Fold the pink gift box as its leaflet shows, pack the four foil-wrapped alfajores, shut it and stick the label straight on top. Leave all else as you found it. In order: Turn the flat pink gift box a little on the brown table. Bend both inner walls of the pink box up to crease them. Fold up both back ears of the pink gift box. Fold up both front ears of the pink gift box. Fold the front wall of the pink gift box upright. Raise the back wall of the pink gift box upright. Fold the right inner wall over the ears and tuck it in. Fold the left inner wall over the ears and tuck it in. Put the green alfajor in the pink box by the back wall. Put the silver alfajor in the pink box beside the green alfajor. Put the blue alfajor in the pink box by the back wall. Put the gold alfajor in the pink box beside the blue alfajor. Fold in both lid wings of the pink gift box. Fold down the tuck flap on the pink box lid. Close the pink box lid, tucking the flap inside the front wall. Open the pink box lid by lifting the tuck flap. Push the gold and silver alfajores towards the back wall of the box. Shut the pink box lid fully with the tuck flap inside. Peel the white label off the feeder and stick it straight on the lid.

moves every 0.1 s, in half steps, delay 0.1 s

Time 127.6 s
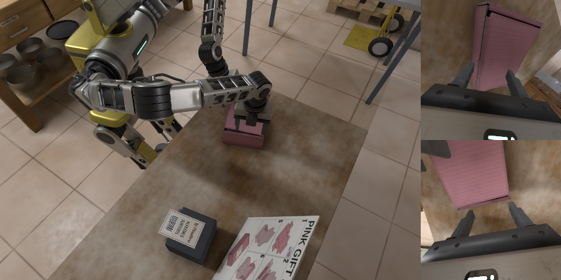C555 R530684386501600506597500477076e468609353 L518686418538590480588458479070e501595488

R498520498 L507506495500498500500
R499540496 L514512488
R499550494 L512512490
R499544496
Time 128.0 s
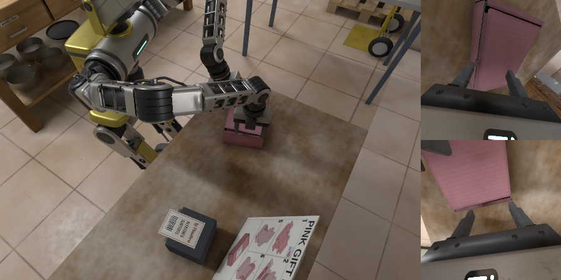C555 R530689386501600505597500478076e468610352 L520688417538590480589458480070e501596487

R498530498e503524490
R498518500e501522490 L500498500
Re503516494 L510500497
L519502497
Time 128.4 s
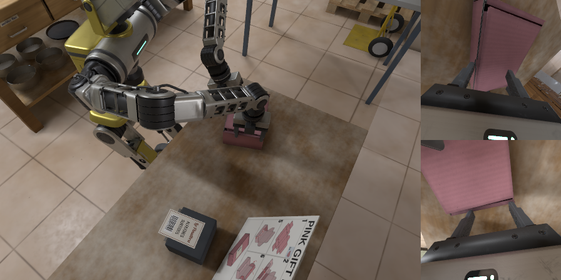C555 R530693386502600506598500478076e469615351 L520688416538590480588458479070e502597487

L519504497
L517502496
hold
hold
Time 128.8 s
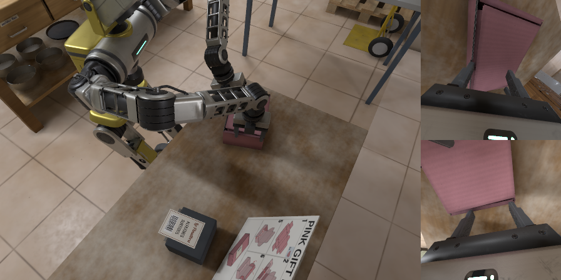C555 R530693386502600506597500477076e469615351 L523688416537591481589459479071e502598487

R498518498 L508496497
L510490497
L510484497
L510484497
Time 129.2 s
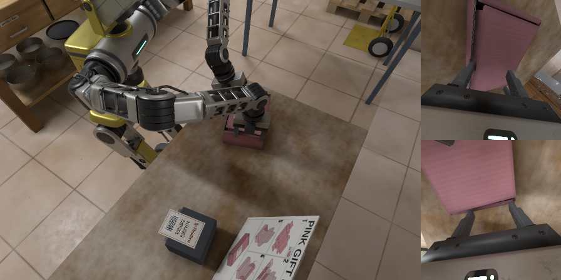C555 R530693386502600506597500477076e469615350 L523687416537591481589459479071e502598487

L510484497500500502500
R498518498500498500500 L510486497497500504500
R498518498504498499500 L510486497495502505500
R498518500506498499500 L511486495495504505500
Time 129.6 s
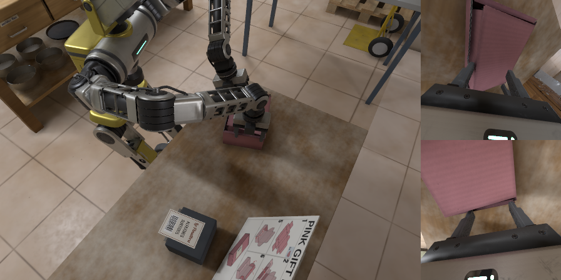C555 R530693386502600507597500477076e469615350 L524684416536591480590461479071e502598489

R498518500508498497500 L513486496493504507500
R498516498510498497500 L513486496491504507500
R498516498510498497500 L515484496491504507500
R498516498510498497500 L515484496491504509500
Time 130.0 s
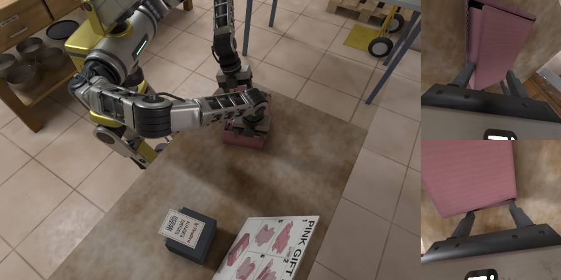C555 R530693386504599514597500478076e467617347 L525681416529592475591465478071e504599494

R498516498512498498500 L515486496489502509500
R498516498512498498500 L515486496489502509500
R498516498510498497500 L517486494491504509500
R498516498508498497500 L517486494491504507500
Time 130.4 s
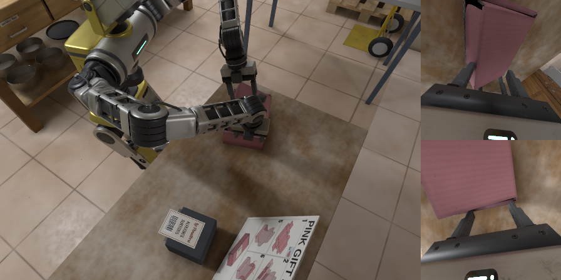C555 R530693386506597524597500477076e465620343 L527677415522592468593471479071e506602500

R498516498504498499500 L519486495495500507500
L521484493499498508500
L523482493501500506500
R498516498498498502500 L521482493501500506500
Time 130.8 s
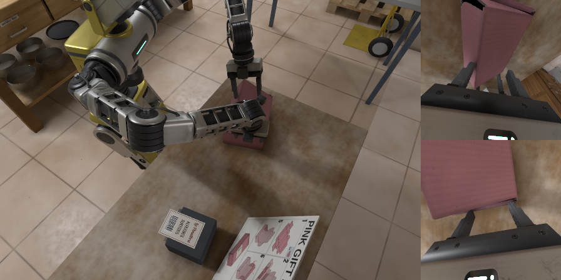C555 R530694386508595529597499477076e463621341 L530673415514593466595478478071e507605502

L523486493501500508500
L523486493499500508500
L525488491499498506500
L525488491501498504500
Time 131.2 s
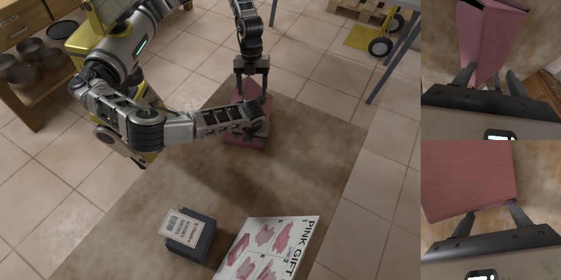C555 R530694386507595529597499477076e463621341 L533668414507594466596484477071e508607500

L527488492500500502500
L527490492
L527492492
L527494492
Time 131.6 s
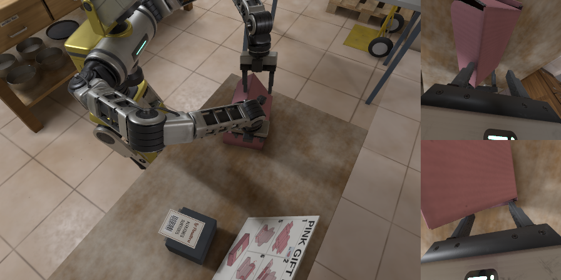C555 R530694386508595529597499477076e463621341 L537665413505594467597487477071e508608498

L521498493
L513504496
hold
hold
L500502498
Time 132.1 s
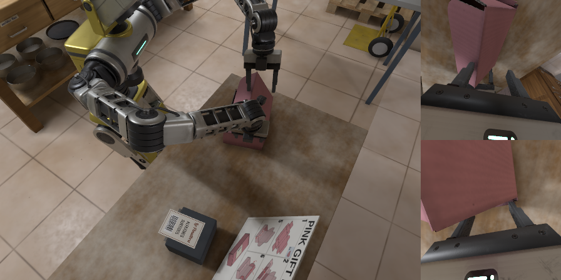C555 R530694386508595529597499477076e463621341 L540663412505594467596487477071e509608496

L494496499500498498500
L488492500
L486484502
L483468504
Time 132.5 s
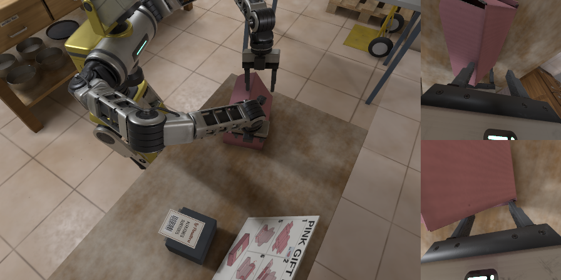C555 R530694386508595530597499477076e463621341 L538662412506594467597486478070e508607497

R499510496 L481452505e485470508
R494490485 L479444503e481468507
R488466470 L478446511e484472514
R476438454 L477464545e485480548
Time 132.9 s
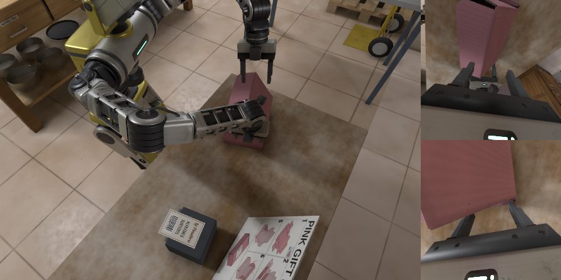C555 R530693385507595529597500478076e462621340 L535654413506594467597486478070e505601499

R462424442 L478484586
R456422439 L481496606
R454422437 L481498606
R454424437 L479498606
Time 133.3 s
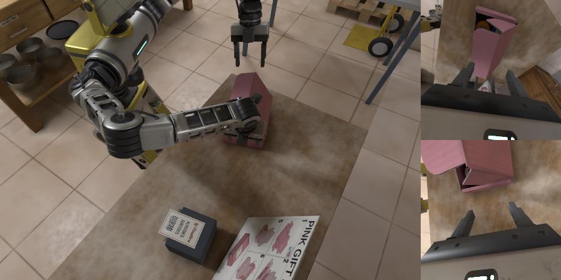C555 R523678373507596528598499478076e452615333 L530648429506594467597486478070e501599515

R458430442 L479498606e462516596
R473456464 L481496606
R490484486 L482498598
L489500561
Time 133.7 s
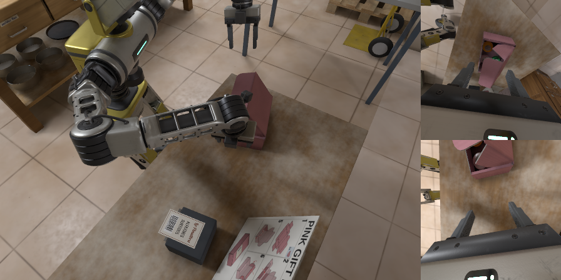C555 R514664361507596528598499478076e440612328 L525647451506594467597486478070e494603536

L497500522
hold
hold
L495518481504518484509
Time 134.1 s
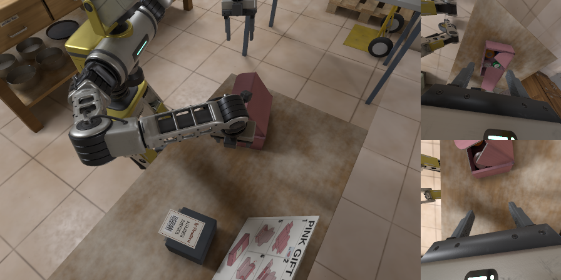C555 R514664361507596528598500478076e440612328 L524647459506594467597486478070e490606542

L487534462508536469500
L482540453512544461500
L482538453512544461500e512482469
L478536453513544463500
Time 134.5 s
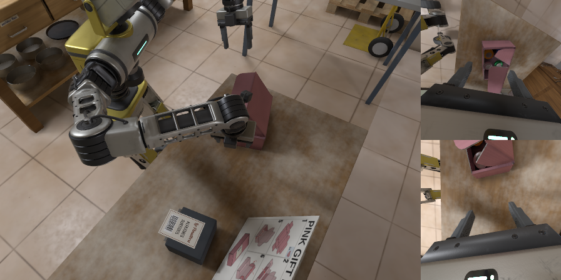C555 R514664361507596528598500478076e441612328 L522652453517594470586471457079e493605539

L474534452517542464500
L473532450519542464500
L471532449519540464500
L469532449521540465500
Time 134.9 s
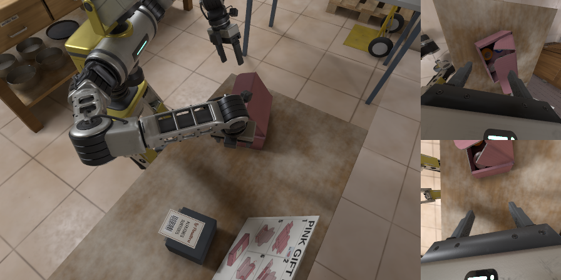C555 R514664361507596528598500478076e441611328 L517659444531591473561459432079e496600529

L469534451525540467500e509466410
L471534451527538467500
L474534452527538465500
L480536455529536466500
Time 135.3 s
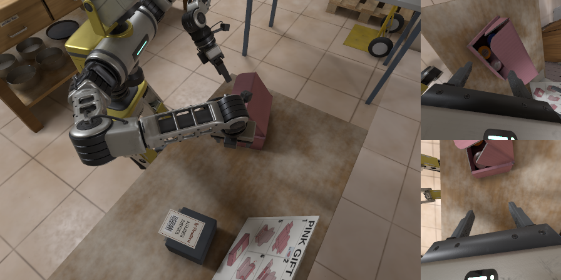C555 R514664361507596528598500478076e441612328 L510667432548585477522462410079e498593510

L490540456531536468500
L506546460533534468500
L517548468532532470500
L521540479526526475500
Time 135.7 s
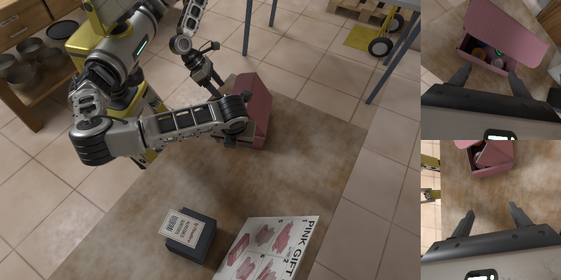C555 R514664361507596528598500478076e441612328 L508676422562576480489483402079e498592486

L522528487518518484500
L515516496509508491500
L504506499
L500500500500500500500
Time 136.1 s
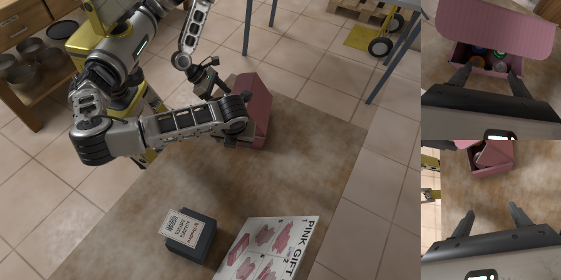C555 R514664361507596528598500478076e441612328 L512682419570569482475500403079e497595476

hold
hold
L527530494e510518489
L554562487e523542481
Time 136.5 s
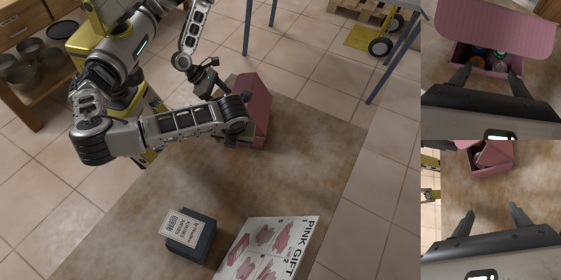C555 R514664361507596528598500478076e441612328 L512682419570569482475500403079e497595476

L561572484500500502500
L552564487501500504500
L540552491503500508500
L525540493502500512500e523536511
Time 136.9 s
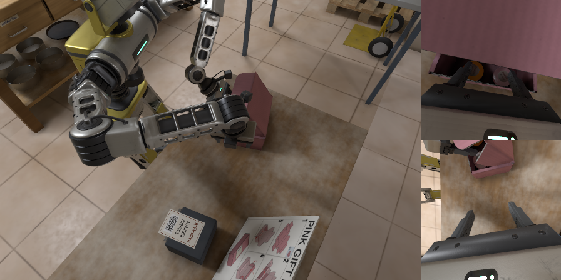C555 R514664361507596528598500478076e441611328 L523696416569571482475500403079e502605472

L510528497503500519500e525534526
L500522500505500523500e519524525
L498516500505500519500
R500500500 L498514500502500512500
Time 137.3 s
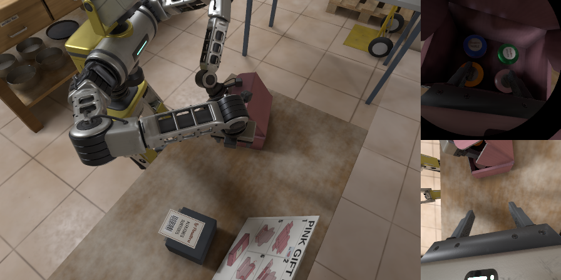C555 R514664361507596528598500478076e440612328 L527703415559579485475500403079e506611476

L498508500501500506500
hold
hold
hold
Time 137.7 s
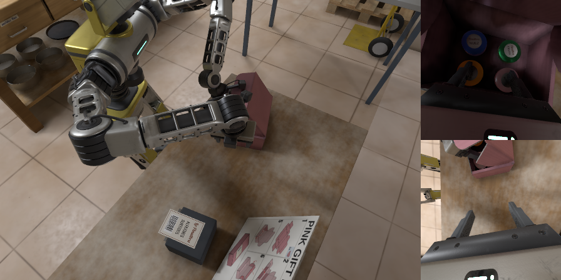C555 R514664361507596528598500478076e441611328 L526704415554583486475500403079e507612477

L504504501498500498500
L508504499499500494500
L514504498497500490500
L517504496498500488500
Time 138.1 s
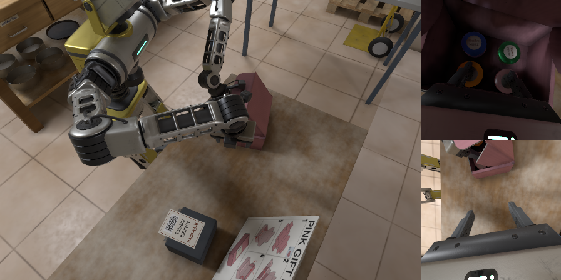C555 R514664361507596528598500478076e441611328 L527704415557581485475500403079e507612477

L517504496498500488500
L515504496497500490500e505518497
L508504499497500493500e506516501
L504504501499500496500e502508498
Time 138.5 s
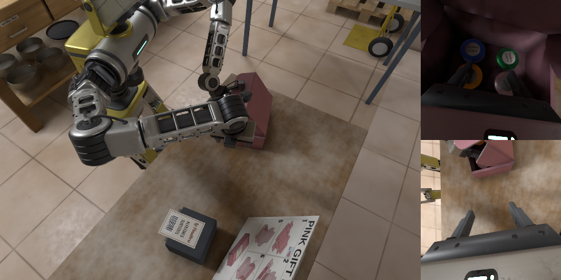C555 R514664361507596528598500478076e441612328 L530704414563576484475500403079e507614475

L500496502e503506505
L493488503499498496500e503504507
L481476505497500492500e499492506
L467464507497500490500
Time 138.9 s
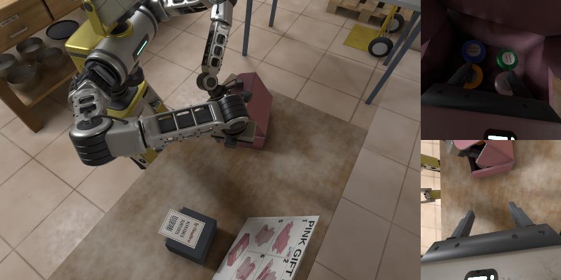C555 R514664361507596528598500478076e441611328 L530703415566573483475500403079e508615476

L452446511499500492500
L439432514499500496500
L433424517
L433426517500496502500
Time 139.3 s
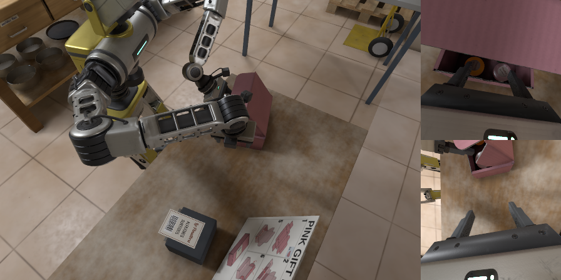C555 R514664361507596528598500478076e441612328 L520692417569570482475500403079e505608477

L445434516494484517500
L462442515487472535530
L480446515484464544500
L494448515482460544500
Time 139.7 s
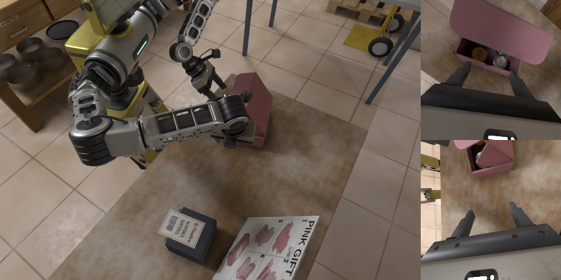C555 R514664361507596528598500478076e441612328 L508676421559579486489491401100e502599484

L510450514482458542500
L523452511484456540500
L535458511486456538500
L541462510487454537500
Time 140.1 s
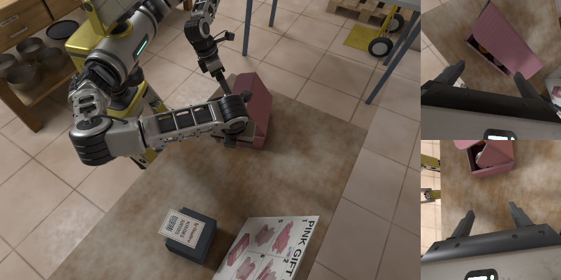C555 R514664361507596528598500478076e441612328 L510665424536593490526480405109e504600497

L547468509489454537500
L551472509491452537500
L551482507491452535500e508514503
L550488505493450533500
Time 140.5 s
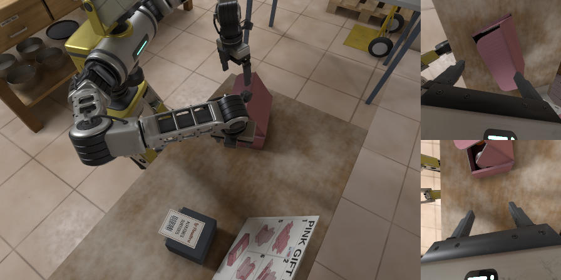C555 R514664361507596528598500478076e441612328 L521659426512599491562486423109e506604502

L546498504495450534500
L540506504497450534500
L530514502499450534500
L518520499501452535500
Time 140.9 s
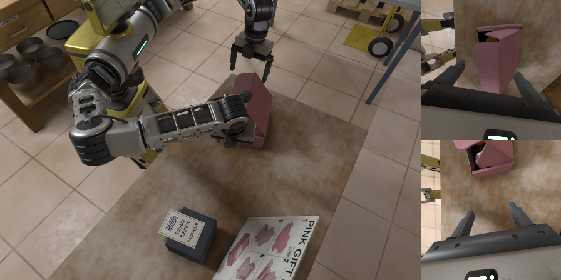C555 R514664361507596528598500478076e441611328 L530658427490599488587503451109e509608500

L508524497502462527500
L502520498501472518500
L498512500501486508500
L500504500502496502500
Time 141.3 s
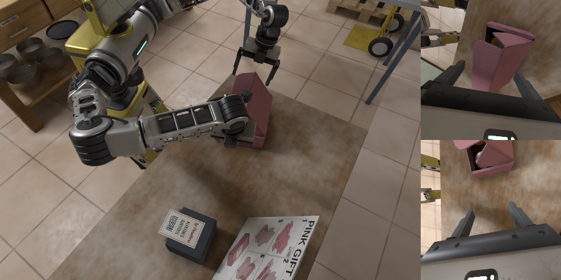C555 R514664361507596528598500478076e441611328 L532663426475596485595521475109e511613498

hold
hold
L495528493
L491554489
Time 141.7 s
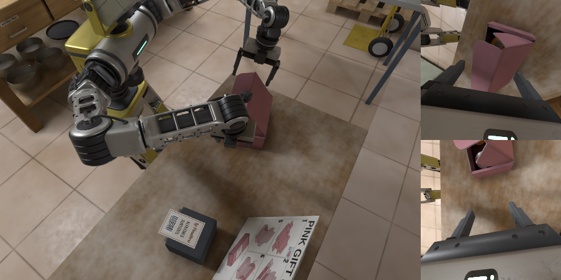C555 R514664361507596528598500478076e441611328 L532663426475596485595521476109e511614497

L491556489
L493536493498500500493
L494518497
L498508500498500498500
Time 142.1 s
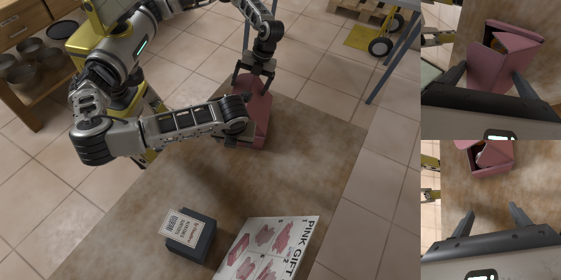C555 R514664361507596528598500478076e441611328 L530673424475596485595521476103e512618497

L504512499498500488497
L510520497495500477492e496486518
L512524498494500473500
L510528497492500471494
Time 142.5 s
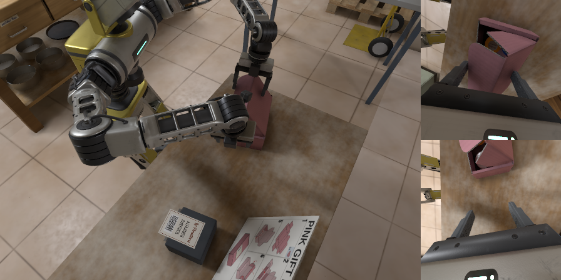C555 R514664361507596528598500478076e441611328 L531676424487598482597508475095e512617500

L502530500491500464495
L489536505490500458497
L487536504488500456497
L487534504489500460490
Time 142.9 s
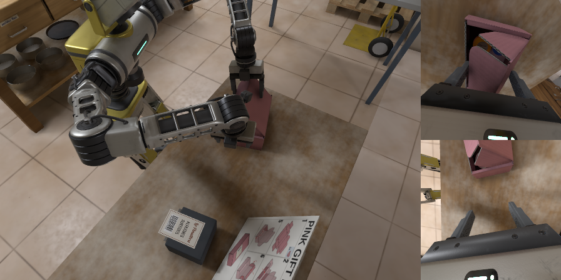C555 R514664361507596528598500478076e441611328 L531681424512596476595482475087e510613506

L500514500496500483490
L512492498503500510490
L521484495508500531490
L521482495509500538490
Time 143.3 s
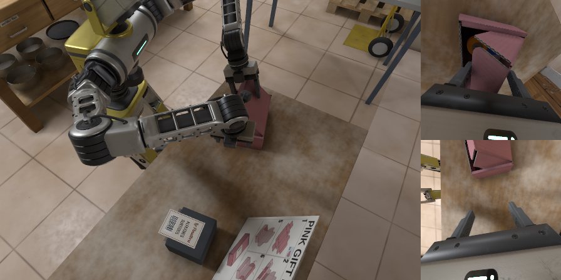C555 R514664361507596528598500478076e441611328 L532683423525593472592468476070e509611508

L510492497506500527490
L502498498502500512490
L498502500501500504490
hold
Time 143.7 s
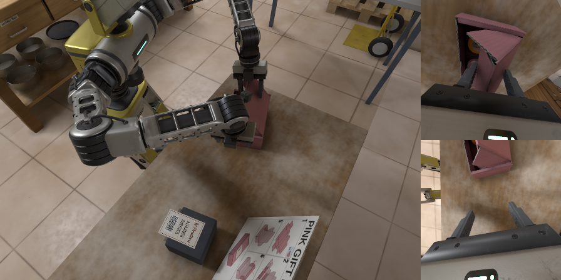C555 R514664361507596528598500478076e441611328 L534681423511596476595483476051e510614505

hold
hold
hold
L490504501503498510504
L480510501504498517500
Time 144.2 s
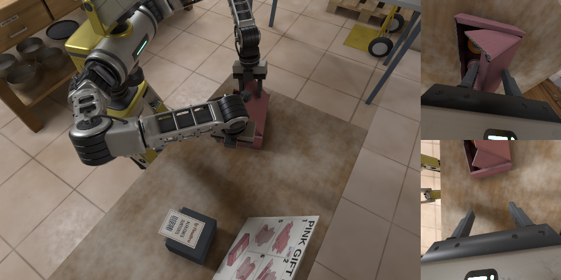C555 R514664361507596528598500478076e441611328 L534681423510597476596484476051e510614505

L480518501500498502500
L482526501496500483497
L486532502494500473500
L486532502493500475509
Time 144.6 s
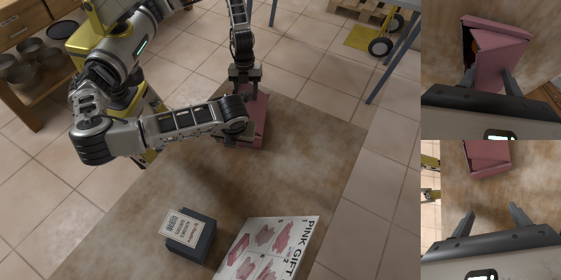C555 R514664361507596528598500478076e441611328 L530685424515596476595480477054e510614505

L485524504498500500500
L485512504505500523513
L483508504508500529500
L483506504507502525515
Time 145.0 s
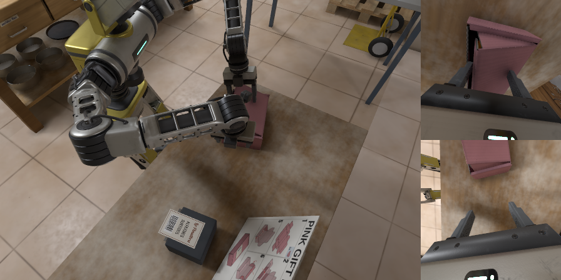C555 R514664361507596528598500478076e441611328 L527688424513596475595481477077e510614506

L479506503504502517500
L481504503501500510507
L483506504501500508500
L487504504501500506500
